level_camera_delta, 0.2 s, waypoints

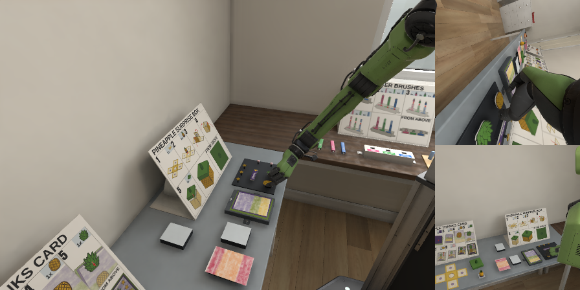R 201 685 821, -65 74 18, -31 -4 -95, 29, tips 15 16 124, 15 77 125, 6 44 74, -10 40 66. Camera 728, -1 53 85, 100 2 0

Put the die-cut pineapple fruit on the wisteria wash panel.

R500517501501504502500t500500500i499500500m500500501r500500501
